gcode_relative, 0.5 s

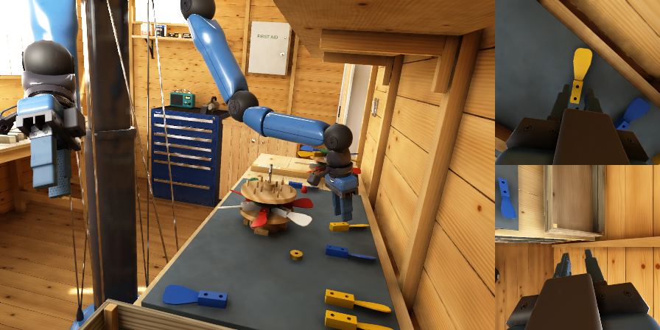R 505 -371 255, 64 -23 -73, 52 -57 64, 30. L 636 316 65, 13 20 -97, 85 -53 0, 31. Base. Camera 1003 -512 432, -64 72 -27, 73 68 8

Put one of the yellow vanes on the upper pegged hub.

T2 G91 G1 X-1.0 Y-0.4 Z-31.2 A0.0 B0.0 C0.0 S0.1
